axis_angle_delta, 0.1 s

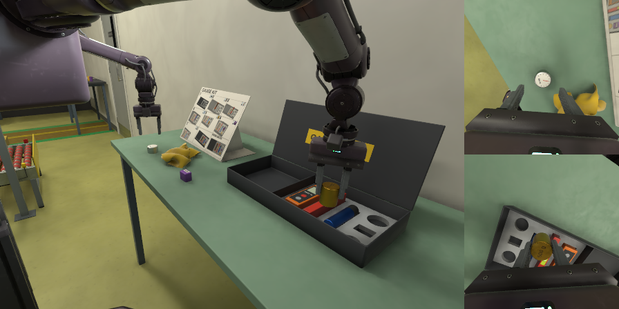R 493 -473 943, 0 0 -100, -37 93 0, 39. L 483 359 919, 0 1 -100, 81 -59 -1, 71. Base. Camera -37 -673 1229, 67 66 -36, 70 -71 1

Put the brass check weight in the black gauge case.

right position: -0.2 -5.0 -0.4; rotation: -0.11 -0.26 0.96 1.3; gripper: 0.0
left position: -0.1 0.0 -0.1
base: 0.0 0.0 0.0
